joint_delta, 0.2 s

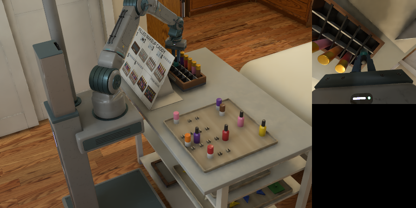R joints -38 49 -11 81 13 50 -20, 572 340 86, -1 1 -100, -68 73 1, 15. Torso joints 488. Camera -311 -1345 1161, 33 74 -59, 90 -44 -5

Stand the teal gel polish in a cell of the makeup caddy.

R499503500502500495501515
